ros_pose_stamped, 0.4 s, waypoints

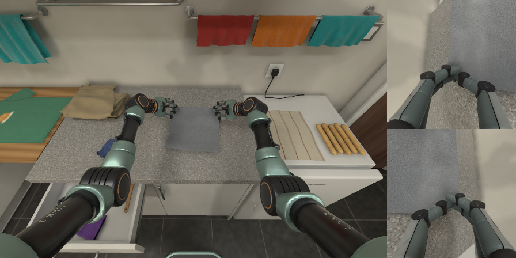R 740 -112 239, 59 49 -63, 73 -1 68, 0, tips 0 -5 144, 12 -3 144, -12 9 148. L 755 93 241, 58 -51 -63, -73 1 -68, 0, tips 0 8 143, 12 10 141, -12 -4 146. Base. Head 0 50. Camera 132 0 837, 64 0 -77, 0 -100 0
right_pose: {position: {x: 0.7398, y: -0.1118, z: 0.2390}, orientation: {x: 0.572, y: 0.700, z: 0.420, w: 0.081}}
right_gripper: {position: 0.0000}
right_thumb: {thumb_x: 0.0000, thumb_y: -0.0047, thumb_z: 0.1443}
right_index: {index_x: 0.0115, index_y: -0.0033, index_z: 0.1443}
right_middle: {middle_x: -0.0115, middle_y: 0.0088, middle_z: 0.1481}
left_pose: {position: {x: 0.7545, y: 0.0925, z: 0.2407}, orientation: {x: -0.565, y: 0.705, z: -0.422, w: 0.076}}
left_gripper: {position: 0.0000}
left_thumb: {thumb_x: 0.0000, thumb_y: 0.0082, thumb_z: 0.1430}
left_index: {index_x: 0.0115, index_y: 0.0098, index_z: 0.1408}
left_middle: {middle_x: -0.0115, middle_y: -0.0040, middle_z: 0.1459}
base: {forward: 0.0000, left: 0.0000, turn_left: 0.000}
head: {pan: 0.000, tilt: 0.879}

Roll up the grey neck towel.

right_pose: {position: {x: 0.7621, y: -0.1113, z: 0.2026}, orientation: {x: 0.563, y: 0.698, z: 0.432, w: 0.095}}
right_thumb: {thumb_x: 0.0000, thumb_y: 0.0225, thumb_z: 0.1255}
right_index: {index_x: 0.0115, index_y: -0.0210, index_z: 0.1323}
right_middle: {middle_x: -0.0115, middle_y: -0.0196, middle_z: 0.1326}
left_pose: {position: {x: 0.7774, y: 0.0918, z: 0.2040}, orientation: {x: -0.555, y: 0.704, z: -0.434, w: 0.090}}
left_thumb: {thumb_x: 0.0000, thumb_y: -0.0157, thumb_z: 0.1283}
left_index: {index_x: 0.0115, index_y: 0.0201, index_z: 0.1336}
left_middle: {middle_x: -0.0115, middle_y: 0.0196, middle_z: 0.1323}
base: {forward: -0.0001, left: 0.0002, turn_left: 0.000}
